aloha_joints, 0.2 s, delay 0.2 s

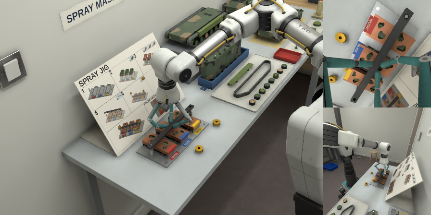R joints 106 19 -109 104 96 -74 73, 565 16 833, 0 -2 -100, 99 17 0, 20, tips 0 -18 167, 13 8 167, -12 8 167. Torso joints 278. Base. Camera -201 721 1745, 60 -52 -61, -69 -72 -5
[1.858, 0.335, -1.898, 1.819, 1.677, -1.300, 1.271, 0.11, 0.000, -0.018, 0.167, 0.013, 0.008, 0.167, -0.012, 0.008, 0.167, 0.278, 0.000, 0.000, 0.000]

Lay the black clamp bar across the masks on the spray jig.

[1.841, 0.332, -1.908, 1.817, 1.658, -1.288, 1.275, 0.03, 0.000, -0.012, 0.164, 0.012, 0.003, 0.165, -0.012, 0.003, 0.165, 0.278, 0.000, 0.000, 0.000]
